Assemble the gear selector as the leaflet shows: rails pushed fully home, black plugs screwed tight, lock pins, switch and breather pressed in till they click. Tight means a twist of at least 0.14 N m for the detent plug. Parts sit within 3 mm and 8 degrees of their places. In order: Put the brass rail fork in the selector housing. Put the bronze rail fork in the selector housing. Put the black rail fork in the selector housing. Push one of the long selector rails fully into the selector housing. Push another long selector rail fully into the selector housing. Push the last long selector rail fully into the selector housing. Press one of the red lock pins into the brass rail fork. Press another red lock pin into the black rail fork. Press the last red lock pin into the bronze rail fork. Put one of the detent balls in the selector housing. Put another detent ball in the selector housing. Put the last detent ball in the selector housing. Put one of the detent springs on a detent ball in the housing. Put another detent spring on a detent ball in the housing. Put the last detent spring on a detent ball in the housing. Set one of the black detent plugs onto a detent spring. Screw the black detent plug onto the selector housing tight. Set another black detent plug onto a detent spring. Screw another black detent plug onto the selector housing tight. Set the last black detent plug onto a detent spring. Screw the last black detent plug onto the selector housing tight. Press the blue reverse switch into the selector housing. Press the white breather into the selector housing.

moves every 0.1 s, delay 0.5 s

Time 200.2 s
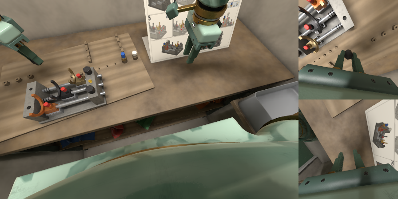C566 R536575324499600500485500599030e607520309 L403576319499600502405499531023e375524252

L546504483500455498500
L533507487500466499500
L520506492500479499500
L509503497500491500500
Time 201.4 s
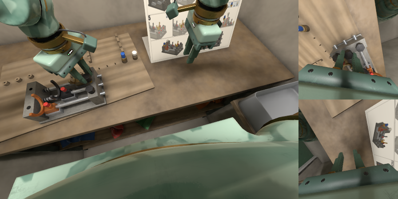C566 R536575324499600500485500599030e607520309 L448578303499600500465500406023e391504264

L500503499
L500503499
hold
hold
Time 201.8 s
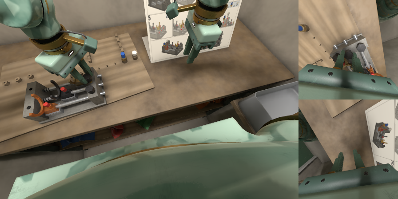C566 R536575324499600500485500599030e607520309 L448579303499600500465500406023e391505265

hold
L500501499500525500500
L500501500500550500500
L501501500500558500500
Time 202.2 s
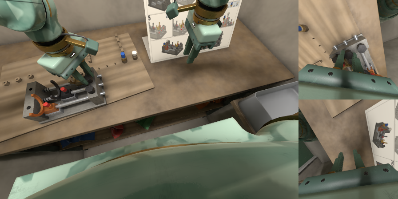C566 R536575324499600500485500599030e607520309 L448580303499600500465500406023e390505265

L501501500500559500500
L501500499500559500500
L501500499500559500500
L501500499500560500500
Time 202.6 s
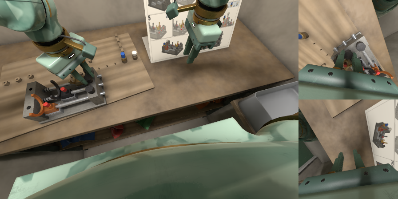C566 R536575324499600500485500599030e607520309 L448580303499600500442500418023e390507265

L501500499500559500500
L501500499500559500500e497523502
L501500499500559500500
L501500498500559500500
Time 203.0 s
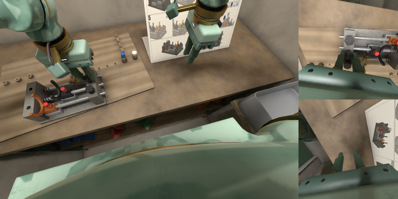C566 R536575324499600500485500599030e607520309 L448580304500600501400500494023e387515266

L501500498501559500500
L500500498500559500500
L500500498500559500500
L500500498501558500500e502522502
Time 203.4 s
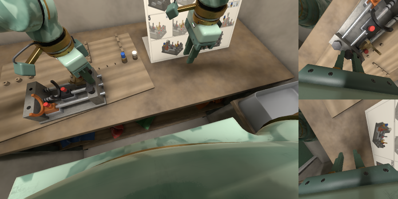C566 R536575324499600500485500599030e607520309 L449581304501600501433500574023e386524267

L500500498500559500500
L500500498500559500500
L500500499500559500500
L500500499500558500500e504521501
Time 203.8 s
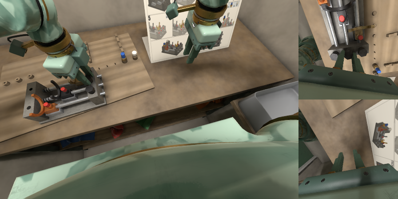C566 R536575324499600500485500599030e607520309 L449581303501600500517500599023e386532268

L499500499500559500500
L499500499500559500500e502509500
L500500499500558500500e499499500
L500500499500559500500e499498500
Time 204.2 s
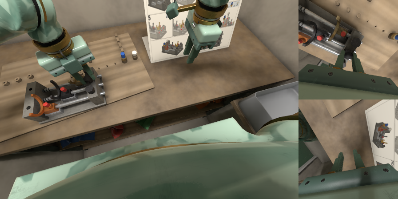C566 R536575324499600500485500599030e607520309 L448580303500600499588500548023e387540269

L500500499500559500500e499499499
L500499499500559500500
L500499499500559500500
L500499500500559500500
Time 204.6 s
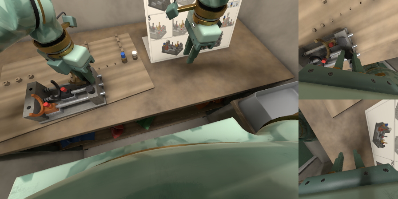C566 R536575324499600500485500599030e607520309 L448581303500600499593500462023e388547269

L500499500500554500500
L500499499500533500500
L500499499500512500500
hold
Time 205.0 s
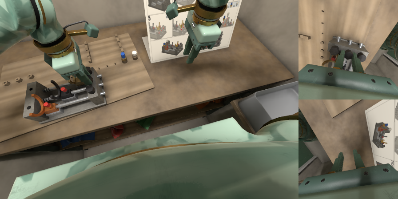C566 R536575324499600500485500599030e607520309 L448581303499600500528500404023e389548269

hold
L500499499500499500510
L500499499500499500508
hold
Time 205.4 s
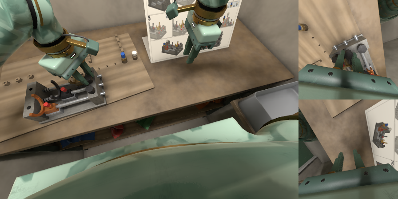C566 R536575324499600500485500599030e607520309 L448581303499600500465500406023e391554270

L500500499500500500500
L500499500
L500494500
L500490499500496500500
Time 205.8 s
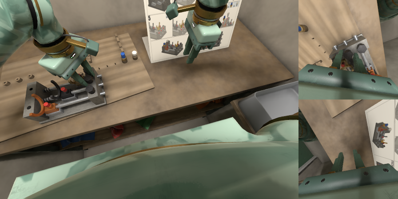C566 R536575324499600500485500599030e607520309 L448581304499600500465500406033e391554270

L500491498500475500500
L500493498500453499500
L501496499500444499500
L501498499500442500500
L500499499500441500500e495482498
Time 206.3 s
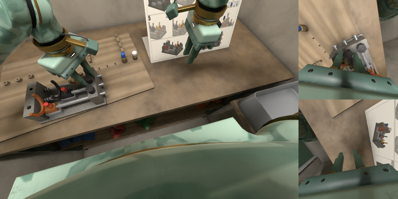C566 R536575324499600500485500599030e607520309 L448580304499600500465500406031e391553270

L500499499500441500500
L500500499500442500500
L501499500500441500500
L501499499500442499500
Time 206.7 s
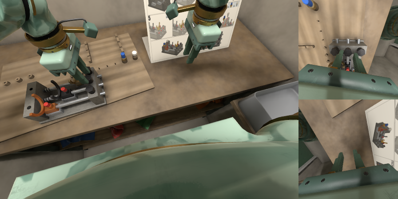C566 R536575324499600500485500599030e607520309 L448577303500600500524500403031e388544270

L501499499500442499500
L500499500500441500500
L500499500500441500500
L501499500500441500500
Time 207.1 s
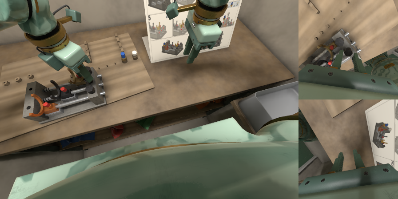C566 R536575324499600500485500599030e607520309 L448577303500600500591500458031e386535269

L500500500500441500500
L500499500500442500500
L500499500500442500500
L501499500500442500500
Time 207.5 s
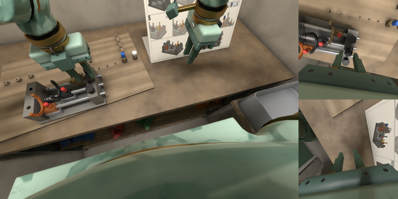C566 R536575324499600500485500599030e607520309 L448577303501600500590500545031e386526267

L500499500499441500500
L500499500499442500500
L500500500500442500500
L500500499500441500500
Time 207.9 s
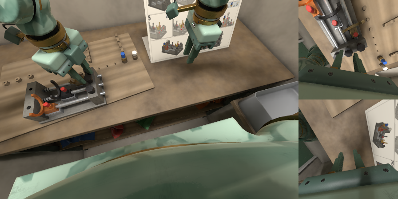C566 R536575324499600500485500599030e607520309 L448577303501600500520499598031e386517266

L499499499500442500500
L499499499500441500500
L500499499500441500500
L500499499500441500500
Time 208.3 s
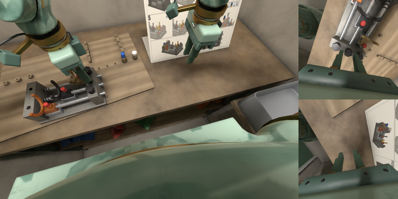C566 R536575324499600500485500599030e607520309 L448577303500600500437500577031e389508265

L500500499500442500500
L500502499500442500500e506491499
L500504499501446500500
L499508500501466500500
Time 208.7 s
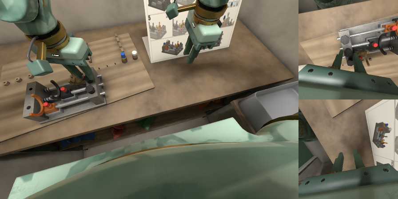C566 R536575324499600500485500599030e607520309 L448577303500600500400500499031e392499264

L500510499500488500500
hold
L500502500
hold
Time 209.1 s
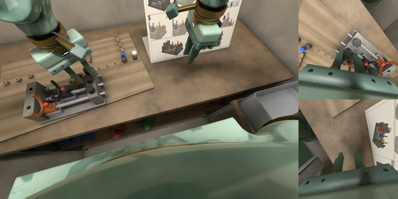C566 R536575324499600500485500599030e607520309 L448577303500600500439500421031e397492263

hold
L500499499500501500469
hold
hold
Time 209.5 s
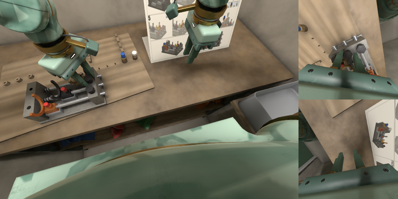C566 R536575324499600500485500599030e607520309 L448581303500600500466500406031e399491263

hold
L500499499500504500500
L500500500500524500500
L500500500500547500500
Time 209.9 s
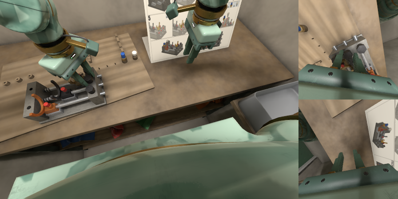C566 R536575324499600500485500599030e607520309 L448581303500600500465500406031e399492264

L500500500500557500500
L500500500500559500500
L500500500500559500500
L500500500500559500500
